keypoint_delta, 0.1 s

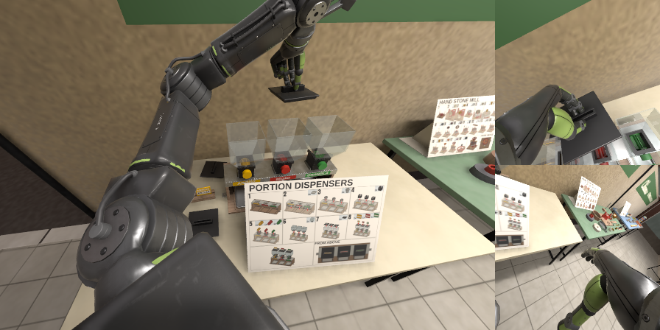R 428 286 -89, -1 100 0, 73 0 69, 96, tips 15 -26 115, 21 120 115, 4 120 116, -13 121 113, -28 116 93. L 141 169 544, 24 97 7, 29 -1 -96, 10, tips 16 -33 124, 24 -58 125, 7 -58 125, -10 -42 56, -22 -42 51. Base. Head 47 43. Camera 614, 0 68 73, 100 0 0

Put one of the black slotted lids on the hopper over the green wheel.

R500500500500499500500499500i500500500m500500500r500500500l499502498 L551488491497500509504500490t502473489i498513495m498514493r500500500l501501500 B500500500
